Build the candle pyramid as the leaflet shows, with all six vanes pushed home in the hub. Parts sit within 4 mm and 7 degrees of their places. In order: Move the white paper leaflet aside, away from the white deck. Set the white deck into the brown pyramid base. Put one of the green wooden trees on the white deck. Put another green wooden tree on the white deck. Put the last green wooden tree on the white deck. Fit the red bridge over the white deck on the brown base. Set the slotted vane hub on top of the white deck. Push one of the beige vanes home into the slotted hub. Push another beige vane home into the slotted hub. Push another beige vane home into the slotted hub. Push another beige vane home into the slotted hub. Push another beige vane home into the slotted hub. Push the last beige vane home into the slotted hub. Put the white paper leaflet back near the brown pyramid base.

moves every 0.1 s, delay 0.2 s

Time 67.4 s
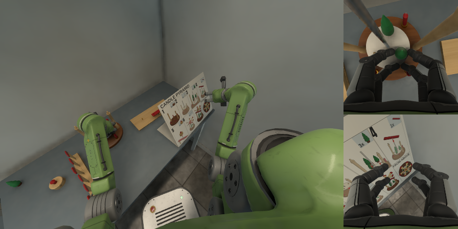C551 R559612377490571570599500514051t518466647i518534647m482534647r482466647e548617276 L403646339475588540584500554028t519522647i518479646m482490644r482509644e440626249

Lt500499500i500501500m500491502r500511502
Li500501500m500492501
Lr500505501
hold
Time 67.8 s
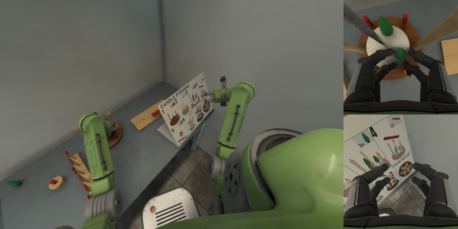C551 R559612377490571570599500514051t518466647i518534647m482534647r482466647e548617276 L403646339475588540584500554030t519523647i518477646m482481646r482519646e440626249

hold
L503491495
L505481491r500501500
L504474486
Re500499500 L499473482501498501500t500503500i500496500m500496500r500504500e500496497
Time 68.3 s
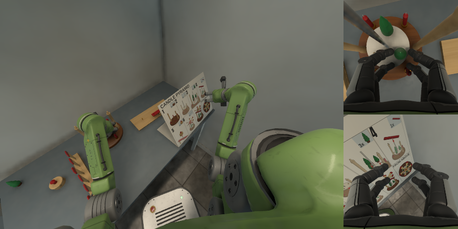C551 R559612377490571570599500514051t518466647i518534647m482534647r482466647e548617276 L403644338474588540584500554029t519523647i518478646m482478646r482522646e441625248

L486470474503494502500t500509500i500491500m500490500r500509500
L474470467504492503500i500491500r500509500
L463473464506490504500
L456479463507488504500
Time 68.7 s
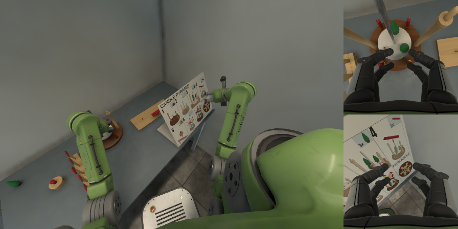C551 R559611377490571570599500514051t518466647i518534647m482534647r482466647e548616276 L402633331472587541582500557035t519526647i518475646m482475646r482525646e440623246

L452484462507487504500
L451487463506488504500
L450490463505488503500
L450493463504488501500
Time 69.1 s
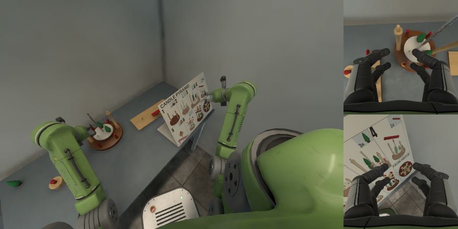C551 R559611377490571570599500514051t518466647i518534647m482534647r482466647e548616277 L382623314459580544571497571047t519532647i518468646m482468646r482532646e439623238

L450496463502487500500
L450499463501487499500
L450503463499487498500
L450506464498487497500
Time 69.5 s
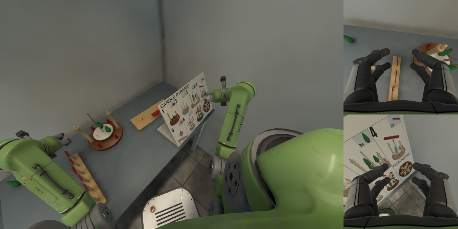C551 R558611377490571570599500514051t518466647i518534647m482534647r482466647e548616277 L363621301452578541559494580048t519532647i518468646m482468646r482532646e436623237

L450509464497487496500
L451512465495486495500
L451517466494486495500
L453521468494487496500
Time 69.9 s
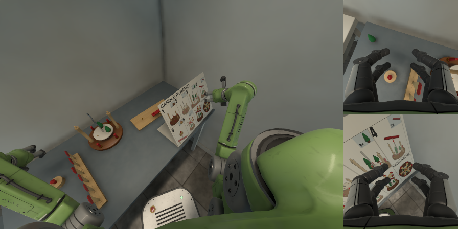C551 R559611377490571570599500514051t518466647i518534647m482534647r482466647e548616277 L342623286450581531544493590048t519532647i518468646m482468646r482532646e427620237

L457526473495489496500
L464527480496491497500
L476525489497495499500
L486519495498497500500
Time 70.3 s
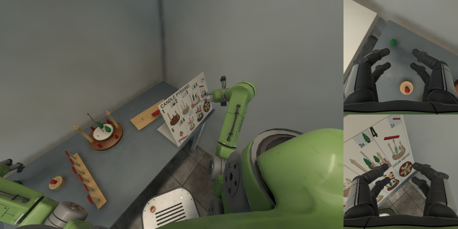C551 R559611377490571570599500514051t518466647i518534647m482534647r482466647e548616277 L323632272452587515526498596048t519532647i518468646m482468646r482532646e415616239

L495512500499499501500
L499506501
L500502501
hold
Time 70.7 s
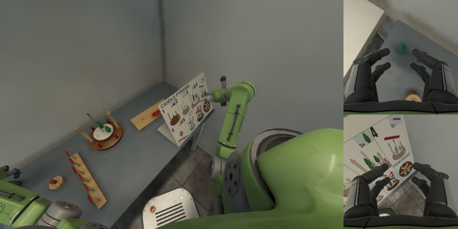C551 R559611377490571570599500514051t518466647i518534647m482534647r482466647e548616276 L315640269453588510521500598048t519532647i518468646m482468646r482532646e411617239

hold
hold
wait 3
L502499499
hold
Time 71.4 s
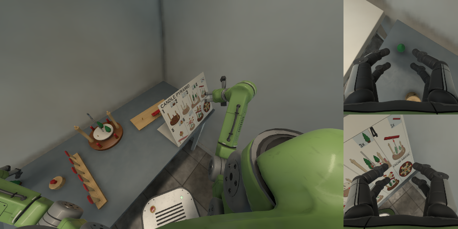C551 R559611377490571570599500514051t518466647i518534647m482534647r482466647e548616277 L315641269452587510521500598048t519532647i518468646m482468646r482532646e411618239

hold
hold
L497512501t500495500i500504500m500504500r500495500
L493523502
L492529502t500495500i500504500
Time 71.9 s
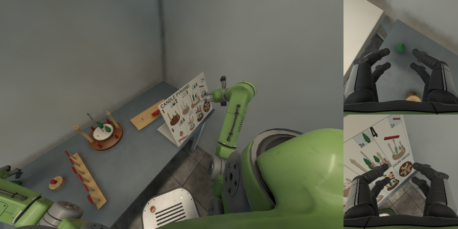C551 R559611377490571570599500514051t518466647i518534647m482534647r482466647e548616277 L315641269452587510521500598048t519532647i518468646m482468646r482532646e411618239

L492526501t500496500i500504500m500504500r500496500
L493524501i500504500m500504500
L494519501t500497499i500504499m500504499r500495499
L496513500t500499500i500501500m500501500r500499500
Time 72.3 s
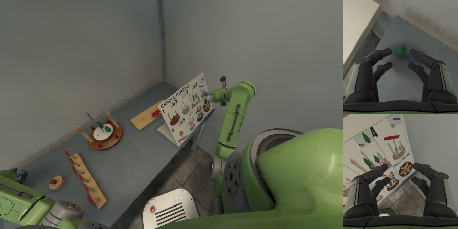C551 R559611377490571570599500514051t518466647i518534647m482534647r482466647e548616276 L312652270453588510521500598038t519526647i518472646m482472646r482527646e411620239

L499507500t500498500i500502500m500502500r500497500
L500502500t500495499i500507499m500506499r500493499
Lt500501501i500500501m500500501r500501501
hold
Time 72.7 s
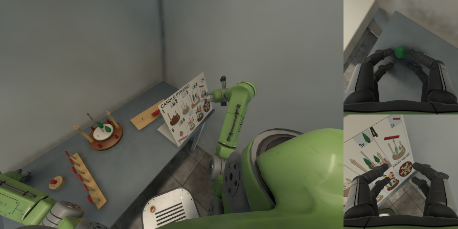C551 R559611377490571570599500514051t518466647i518534647m482534647r482466647e548616276 L310659271453588510521500598032t519523646i518476646m482476646r482523646e410622239

Lt500504501r500504501
Lr500502500
hold
hold
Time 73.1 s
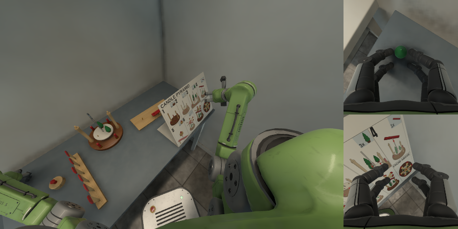C551 R559611377490571570599500514051t518466647i518534647m482534647r482466647e548616276 L310659271453587510521500598033t519525647i518476647m482476647r482524647e410622239

L500498499t500497500i500502500m500502500r500498500
L500498499501499500500t500495499i500506499m500505499r500494499
L500498499t500497500i500503500m500502500r500498500
L500499499t500495500i500505500m500507500r500495500
Lt500495500i500504500m500504500r500496500
Lt500495500i500505500m500505500
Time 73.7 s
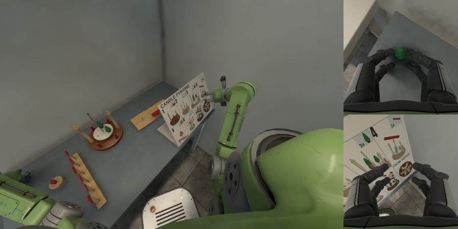C551 R559611377490571570599500514051t518466647i518534647m482534647r482466647e548616276 L310658271453587510520500598026t519521646i518479646m482479646r482521646e410622239

Lt500500499i500500499m500505500r500495500
Li500500499r500496500
Lt500497499i500504499m500501500r500499500
Lt500492499i500509498m500505498r500495498
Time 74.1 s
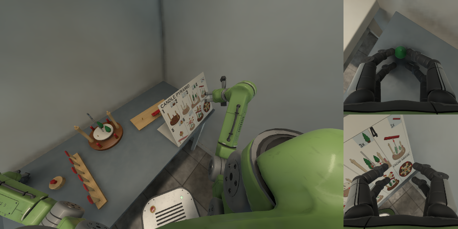C551 R559611377490571570599500514051t518466647i518534647m482534647r482466647e548616276 L309658271452587510520500598023t519519647i518480647m482483646r482517646e410621239

Lt500489497i500514496m500509496r500491496
Li500514495
Li500515495m500507497
Lt500491497m500503499
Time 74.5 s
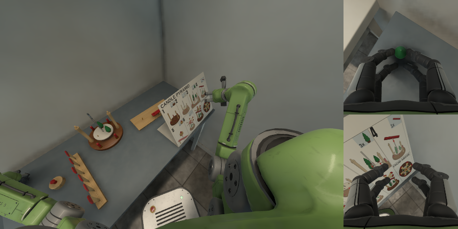C551 R559611377490571570599500514051t518466647i518534647m482534647r482466647e548616276 L309658271452587510520500598021t519517647i518480647m482491644r482510644e410621239

hold
hold
L502488500500501500500
L505476501
L515466507502504502500
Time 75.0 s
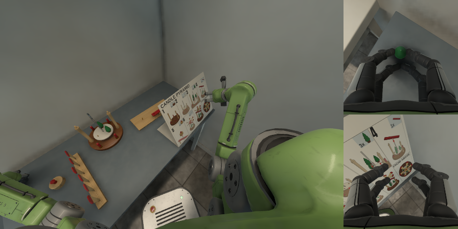C551 R559611377490571570599500514051t518466647i518534647m482534647r482466647e548617276 L310658271453587510520500598021t519517647i518481647m482493643r482507643e410621239

L527463513503507504500
L539464520504511505500
L547469524504513506500
L552475527504514507500
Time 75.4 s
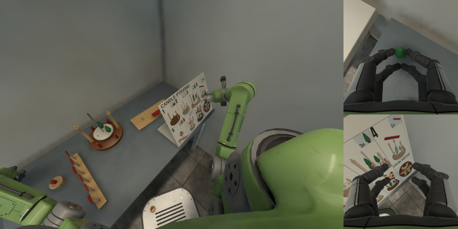C551 R559611377491571570599499514051t518466647i518534647m482534647r482466647e548617276 L315646274451586515526498597021t519517647i518481647m482493643r482507643e414620239

L554478529503514506500e535509493
L554480529502514505500e531507494
L554481529501514504500e527504495
L554482530500514502500e523500496
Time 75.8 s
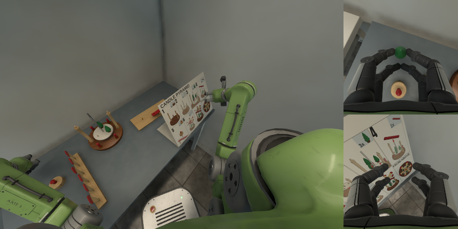C551 R559611377490571570599500514051t518466647i518534647m482534647r482466647e548616277 L335634285447579529544497590021t519517647i518481647m482493643r482507643e428623236

L555484530499514501500e517497498
L555486531497514499500e510496501
Re500501500 L555488531495514497500e506491504
L554490531494515495500
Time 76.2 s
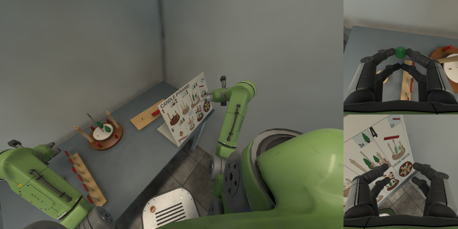C551 R558611377490571570599500514051t518466647i518534647m482534647r482466647e548616277 L361626299450577539562500578021t519517647i518481647m482493643r482507643e439624234

L553493532494515493500
L547504534494514493500
L537516536495513494500
L521530534497510495500
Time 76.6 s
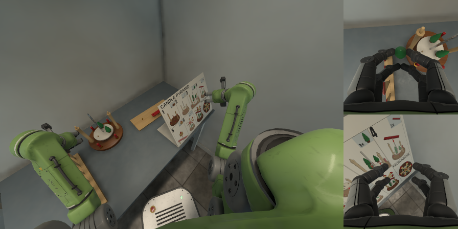C551 R558612377490571570599500514051t518466647i518534647m482534647r482466647e548618277 L380624311462583541575502566021t519517647i518481647m482493643r482507643e440620237

L508538529498506496500e496511511
Re501501502 L499534520e497513508
L496525512
L497514506
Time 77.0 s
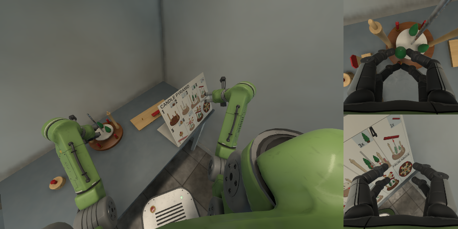C551 R558612377490571570599500514051t518466647i518534647m482534647r482466647e548617277 L391634325473587541584500555021t519517647i518481647m482493643r482507643e439620242

L498507502
L499502500
hold
hold
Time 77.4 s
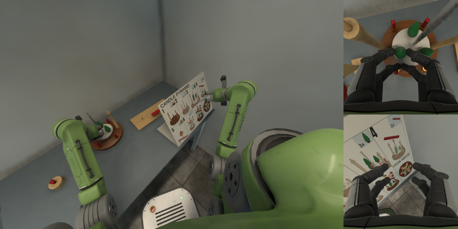C551 R559611377490571570599500514051t518466647i518534647m482534647r482466647e548616277 L390640329474587541584500554021t519517647i518481647m482493643r482507643e438622243

hold
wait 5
L499501499
L499503500500500499500
L499504500499500499500
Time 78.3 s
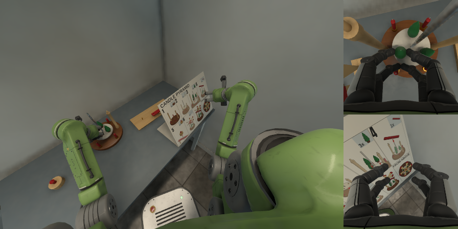C551 R559611377490571570599500514051t518466647i518534647m482534647r482466647e548616277 L389641329474587541584500554021t519517647i518481647m482493643r482507643e438622243

L499504500
L500505499
L500505499
L500505499
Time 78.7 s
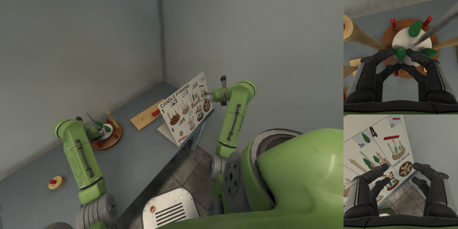C551 R559611377490571570599500514051t518466647i518534647m482534647r482466647e548616277 L389643329474588540584500554021t519517647i518481647m482493643r482507643e438622244

L500505499
L500504499
hold
hold
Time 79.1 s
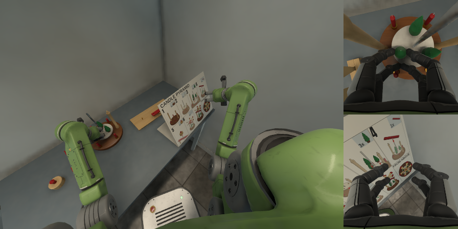C551 R559611377490571570599500514051t518466647i518534647m482534647r482466647e548616277 L389645329474588540584500555021t519517647i518481647m482493643r482507643e438623243

hold
L507499497
L514497496
L518497497
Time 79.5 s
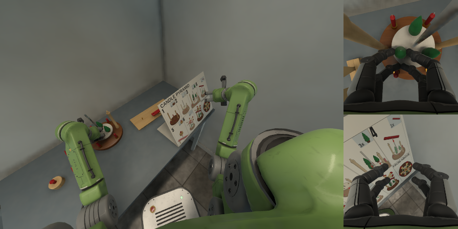C551 R558611377490571570599500514051t518466647i518534647m482534647r482466647e548616277 L389645329474588540584500555021t519517647i518481647m482493643r482507643e438623243

L518498500
L516501503
L513501505
L508501503
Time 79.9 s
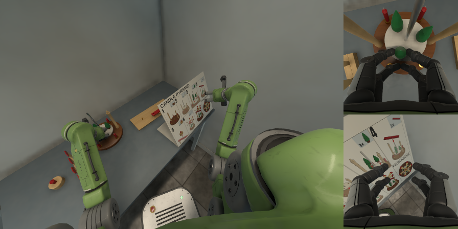C551 R558611377490571570599500514051t518466647i518534647m482534647r482466647e548616277 L396645329474588540584500554021t519517647i518481647m482493643r482507643e441623241

hold
hold
hold
Lt500495499i500507498m500501500r500499500
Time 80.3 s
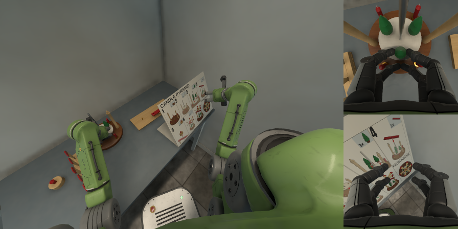C551 R558611377490571570599500514051t518466647i518534647m482534647r482466647e548616277 L399645330474588540584500554021t519517647i518481647m482493643r482507643e442623241

Lt500499500i500501500m500501500r500499500
Lt500501500i500499500m500499500r500501500
Lt500502500i500498500m500498500r500502500
Li500498500m500497500r500503500
L500500500t500503500i500497500m500497500r500504500
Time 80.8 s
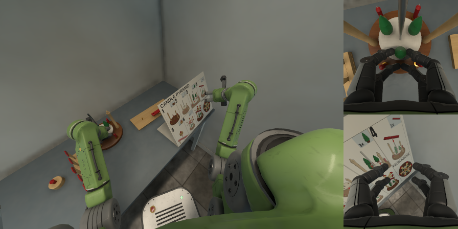C551 R558611377490571570599500514051t518466647i518534647m482534647r482466647e548616277 L399645330474588540584500554024t519519647i518479647m482493643r482508643e442623241

Lt500504500i500496500m500490502r500509502
Lt500502499m500489502r500510502
Li500500499m500490502r500509502
Li500502500m500493502r500506502
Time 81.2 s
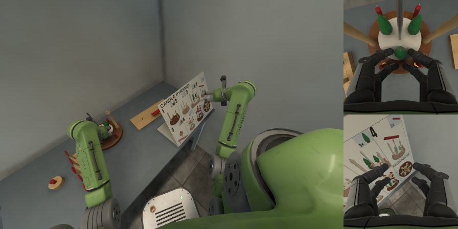C551 R559611377490571570599500514051t518466647i518534647m482534647r482466647e548616277 L399645330474588540584500554031t519523647i518476647m482487644r482514644e442623241

Li500502500
Lr500502501
hold
Lm500499500r500501500
hold
R507500496500502500500 L501495496
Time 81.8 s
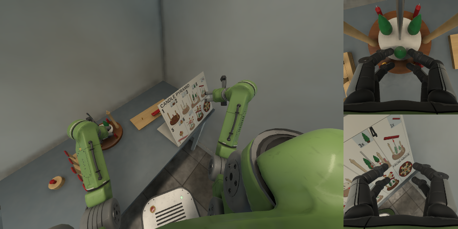C551 R558611377490571570599500514051t518466647i518534647m482534647r482466647e548616277 L399645330474588540584500554029t519522646i518477647m482478647r482522646e442623241

R520501491499505500500 L504486493
R536502485499509500500 L510478490501502500500t500499500i500503499m500502499r500498499
R549503480499513500500 L518475489503504500500t500496499i500508498m500508498r500493498
R558503477499515500500 L530478491506508502500t500499500i500502500m500501500r500499500
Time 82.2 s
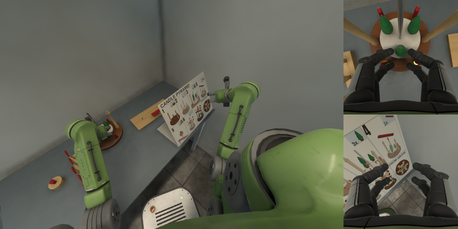C551 R564611374494571570600500509051t518466647i518534647m482534647r482466647e548616276 L400641328475588540584500554029t519522646i518477647m482478647r482522646e442622240

R562504476499516500500 L546482495509513503500t500496499i500506499m500505499r500495499
R560505477500516500500 L555489499512517505500t500500501i500498501m500498501r500502501
R557505478501515499500 L556495503513517506500t500498499i500504499m500503499r500497499
R548504481501513499500 L547499504512515505500t500501501i500497501m500498501r500502501
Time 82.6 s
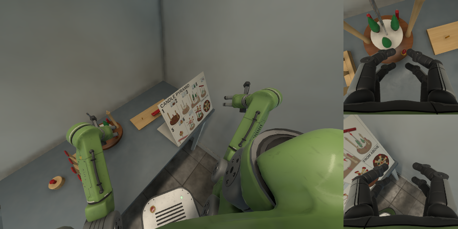C551 R588613366508572569599501488051t518466647i518534647m482534647r482466647e551616273 L415633326478582552591498542021t519519646i518482646m482482646r482518645e446622233

R535502486501510499500 L535500503509511504500
R521501491501506499500 L520501502506507502500
L508501501
hold
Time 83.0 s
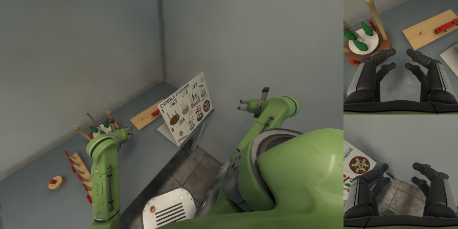C551 R607615359519571568596501472051t518466647i518534647m482534647r482466647e554617271 L433632328483572568597500524023t519520647i518481647m482481646r482519646e448626221

R499499499 Le499506502
hold
hold
hold
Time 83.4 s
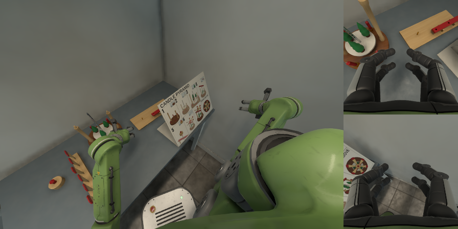C551 R608615358520571568596500471051t518466647i518534647m482534647r482466647e554617271 L434632329485571569598500522024t519520647i518480647m482480646r482519646e448628220

hold
hold
L499500499
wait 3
R500498499 L500498500
R500494499e500495501 L500494500e500497501
R500488499e501490501 L499489499e500492501
R499483499e501486502 L499483499e500488501
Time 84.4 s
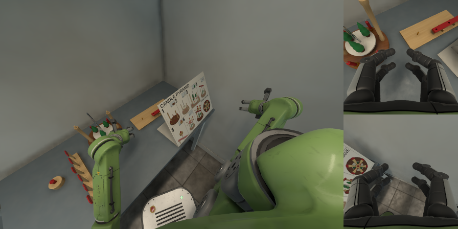C551 R608615359520571568596500471051t518466647i518534647m482534647r482466647e554617271 L434632329485571569598500522024t519520647i518480647m482480646r482519646e448628220

R499481499e501485502 L500482499e500486502
R499483499e501485501 L500484499e500486501
R500485499e500486500 L500485499e500487500
R500486499e500486500 L499486499e500487499
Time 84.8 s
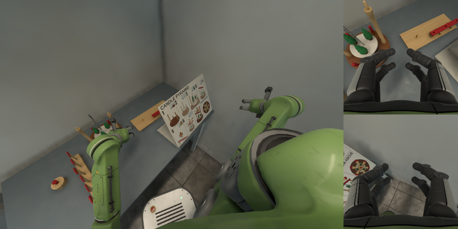C551 R608613359520571568596500471051t518466647i518534647m482534647r482466647e555617271 L434630329484571569598500522024t519520647i518480647m482480646r482519646e448627221

R500485499e500486500 L500486499e500486499
R499485499e500486500 L500486499e500486499
R499485499e500486500 L500486499e500487500
R500486499e500486500 L499486499e500487500
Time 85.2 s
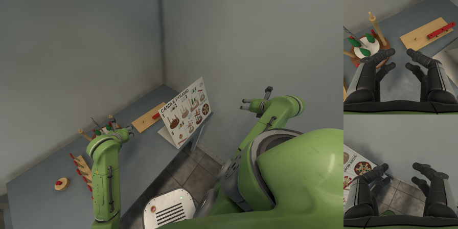C551 R608613359520571568596500471051t518466647i518534647m482534647r482466647e555616272 L434630329485571569598500522024t519520647i518480647m482480646r482519646e448627221

R500485499e500486500 L499485499e500487500
R500486499e500487500 L499486499e500487499
R499486499e500487500 L500487499e500487499
R499487499e500487500 L500488499e500487499
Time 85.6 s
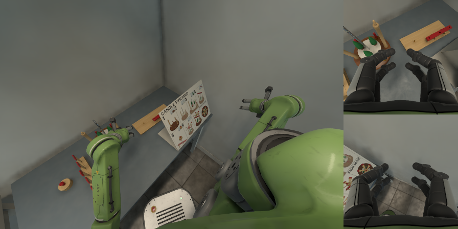C551 R608613359520571568596500471051t518466647i518534647m482534647r482466647e555616272 L434630329485571569598500522024t519520647i518480647m482480646r482519646e448628221

R499485499e500487500 L500486499e500487500
R500486498e500487500 L499487499e500487499
R500485498e500486500 L499485499e500487500
R500487499e500487500 L500487499e500487499
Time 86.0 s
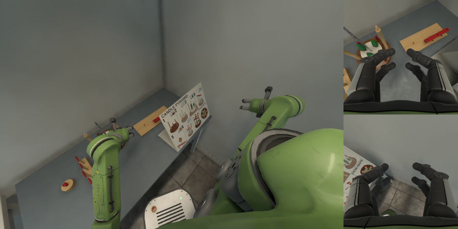C551 R608613359520571568596500471051t518466647i518534647m482534647r482466647e555616272 L434630329485571569598500522024t519520647i518480647m482480646r482519646e448627221

R499486499e500487500 L500486499e500487500
R499487499e500487500 L500487499e500487499
R499486499e500486500 L499485499e500487500
R500487499e500487500 L499487499e500487499
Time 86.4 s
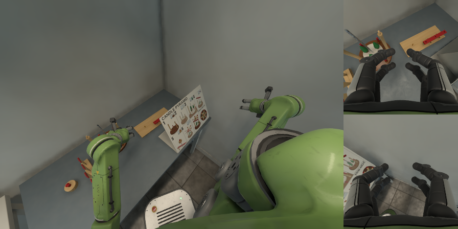C551 R608613359520571568596500471051t518466647i518534647m482534647r482466647e555616272 L434630329485571569598500522024t519520647i518480647m482480646r482519646e448627221

R500486499e500487500 L499487499e500487499
R500485499e500487500 L500487499e500487499
R499485499e500486500 L500486499e500487500
R499486498e500487500 L500486499e500487500
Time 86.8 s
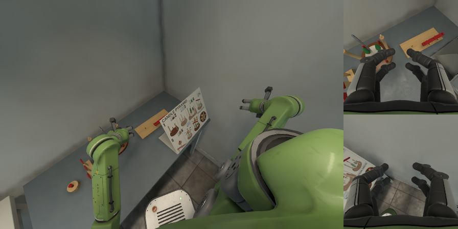C551 R608613359520571568596500471051t518466647i518534647m482534647r482466647e555617271 L434630329485571569598500522024t519520647i518480647m482480646r482519646e448627221

R500487498e500487500 L499486499e500488499
R500487499e500487500 L499487498e500488499
R500486499e500487500 L500487499e500488499
R499486499e500487500 L500487499e500488500
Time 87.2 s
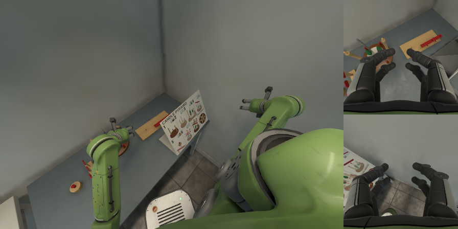C551 R608613358520571568596500471051t518466647i518534647m482534647r482466647e555616271 L434630329485571569598500522024t519520647i518480647m482480646r482519646e448627221

R499486499e500488500 L500487499e500488500
R499488499e500488500 L499488499e500488499
R500487499e500488500 L499487499e500488499
R500487498e500488500 L499487499e500488499
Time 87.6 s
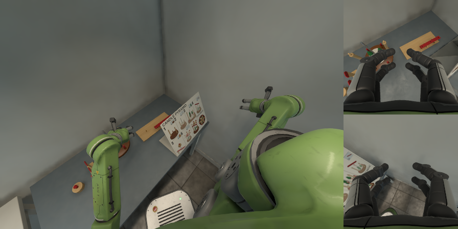C551 R608613359520571568596500471051t518466647i518534647m482534647r482466647e555616271 L434630329485571569598500522024t519520647i518480647m482480646r482519646e448627221

R500489498e499489500 L500489499e500489498
R499494499e498491498 Le501491496
Re499496499
Re500499500 Le500499498
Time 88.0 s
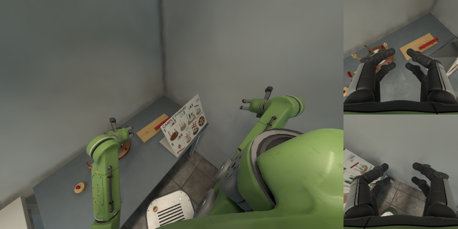C551 R608613358520571568596500471051t518466647i518534647m482534647r482466647e555616271 L434630329485571569598500522024t519520647i518480647m482480646r482519646e448627221

hold
hold
R500499498
B501500504
